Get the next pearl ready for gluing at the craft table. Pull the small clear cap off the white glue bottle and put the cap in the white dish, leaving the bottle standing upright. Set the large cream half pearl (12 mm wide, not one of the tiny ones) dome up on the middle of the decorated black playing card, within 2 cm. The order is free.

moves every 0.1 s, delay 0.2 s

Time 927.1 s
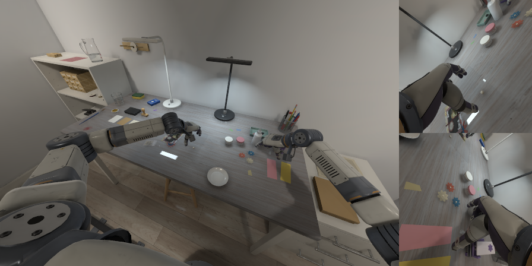C541 R590633367519596520428500569072t515488623i515606624m506544574r490540566l479539559e613592263 L491627384497598518433512427085t516504624i524403626m506403625r490460566l478461560e402579320

R506502503501496502500t500510496i501486483
R507503504501496502500t500509492i501489486
R508503505501495503500t500510485i501490490
R509504506502494503500t501510485i501491497
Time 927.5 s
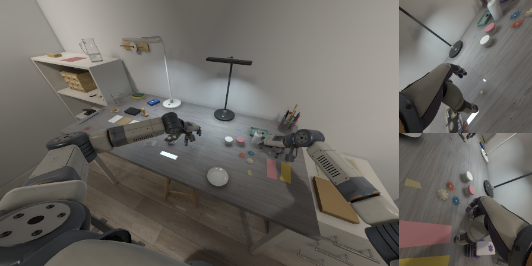C541 R592634368517596521426498567045t515503624i516583618m506544574r490540566l479539559e613592263 L491627384497598518433512427085t516504624i524403626m506403625r490460566l478461560e402579320

R511504506502493503500t501512489i500494499
R511505506502494503500t501512495i500495500
R510504506502494503500t501510498i501495500
R508504505502495503500t500501500i500499500
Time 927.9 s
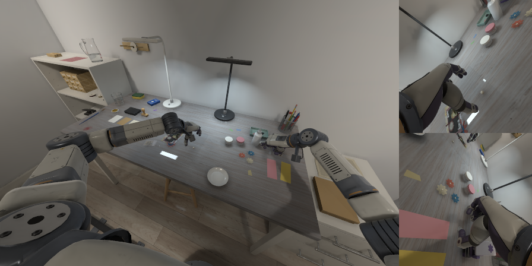C541 R595636370511596525421494560026t516516608i517570608m506544574r490540566l479539559e611592265 L491627384497598518433512427085t516504624i524403626m506403625r490460566l478461560e402579320

R508503505502495502500t500499499i501497498m500500498r500500498l500500498
R506505504501496501500t500501500i500498500m500499500r500500501l501500500
R505506504500498501500t500503500m500500501r500500501
R502507503t501504500m500500501r500500501l500500501
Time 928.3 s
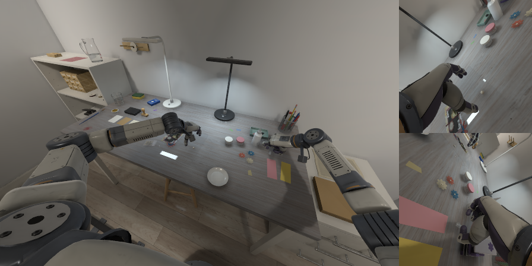C541 R599637372505596528416489554018t517523606i517567607m506544574r490540566l479539559e608591269 L491627384497598518433512427085t516504624i524403626m506403625r490460566l478461560e402579320

R501505503t500501500i500499500
R501504502t500503499i500496499m500500498r500500498l500500498
R501503502t500501500i500499500m500501500r500500499l501500500
R501503501t500503499i500497499m500500499r500500498l500500499
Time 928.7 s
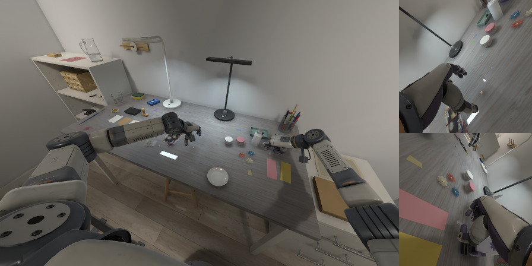C541 R600641373504596528416488553013t517526606i518565608m506543574r490540566l479539559e605591271 L492628384497598518433512427085t516504624i524403626m506403625r490460566l478461560e402580321

R501502501t500500501i499502501m500500501r500500501l500500501
Ri500502500
R500501501
Ri500501500
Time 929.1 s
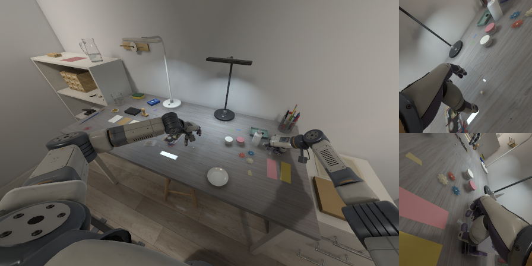C541 R601641374504596528416488552010t517529606i518563607m506544573r490540565l479539559e604590273 L491627384497598518433512427085t516504624i524403626m506403625r490460566l478461560e402579320

R500501501
hold
hold
hold
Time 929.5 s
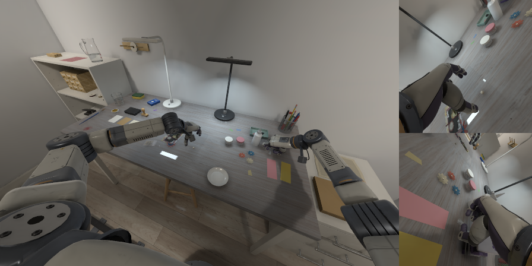C541 R601641375504596528416488552011t517528607i518566608m506544574r490540566l479539559e604589273 L491627384497598518433512427085t516504624i524403626m506403625r490460566l478461560e402579320

hold
hold
R500501500
hold
hold
R499500500
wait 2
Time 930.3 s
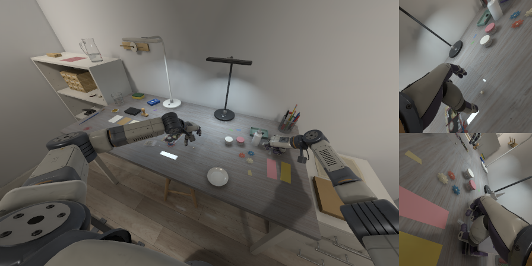C541 R601642375504596528416488552011t517528607i518566608m506544574r490540566l479539559e604589273 L491627384497598518433512427085t516504624i524403626m506403625r490460566l478461560e402579320

R501502500
R501505500
R501507500
R500507500
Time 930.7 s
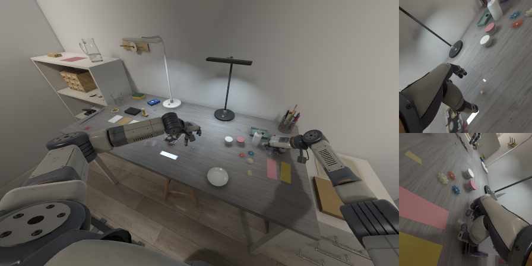C541 R601642375504596528416488552011t517528607i518566608m506544574r490540566l479539559e604590273 L491627384497598518433512427085t516504624i524403626m506403625r490460566l478461560e402579320

R500506500
R500505500
R501504500
R501503500
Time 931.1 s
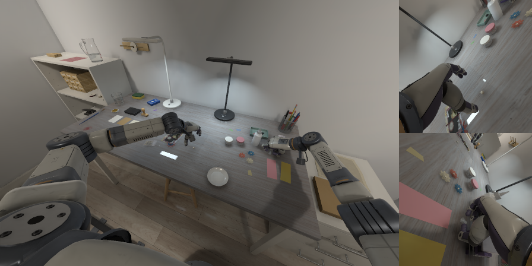C541 R601645374504596528416488553011t517528607i518566608m506544574r490540566l479539559e602591273 L492628384497598518433512427085t516504624i524403626m506403625r490460566l478461560e402580321

hold
R500501500
Rt500505500i500495500
hold
Ri501495500
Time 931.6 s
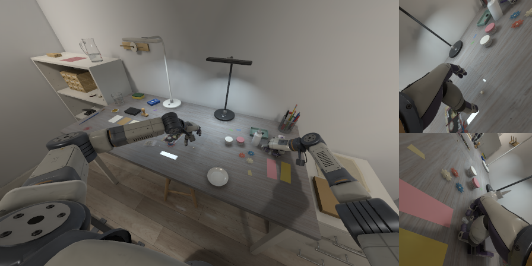C541 R601646375504596528416488552011t517528607i518566608m506544574r490540566l479539559e602590274 L491627384497598518433512427085t516504624i524403626m506403625r490460566l478461560e402579320

Ri501495500
Ri501495500
Rt500502500i500495500
Rt500503500i500495500
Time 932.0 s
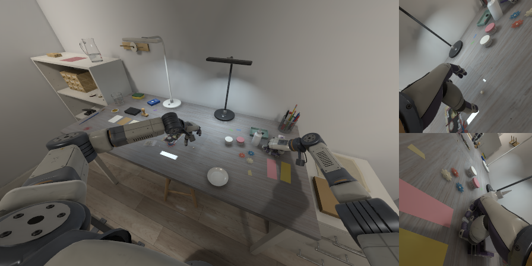C541 R601646375504596528416488552004t517533607i518560608m506543574r490540566l479539559e602590274 L491627384497598518433512427085t516504624i524403626m506403625r490460566l478461560e402579320

R500501500t501500499i500498499
Rt501502498i501497497m500500498r500501498l500501498
Ri501497497m500500497r500500497l501500497
R500501500t501504498i501496498m500500497l501501497
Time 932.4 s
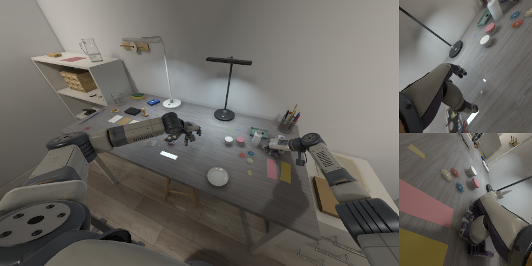C541 R601646375504596528416488552001t517534607i518557609m506543574r490540566l479539559e602590274 L491627384497598518433512427085t516504624i524403626m506403625r490460566l478461560e402579320

Rm500500497r500500497l501501498
R499501501t500503499m500500497r500500497l500500498
Rm500500497l500500498
R500501500m500500497r500500497l500500498
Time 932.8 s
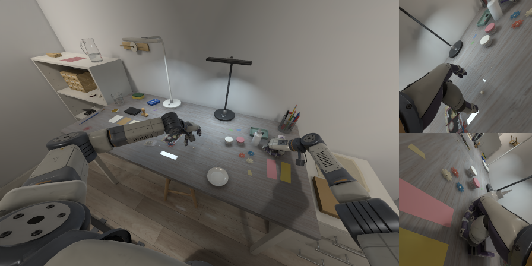C541 R601646375504596528416488552001t518534606i519556608m506544570r490540563l479540556e602590274 L491627384497598518433512427085t516504624i524403626m506403625r490460566l478461560e402579320

hold
Rm500500497r500501498l500501498
hold
hold
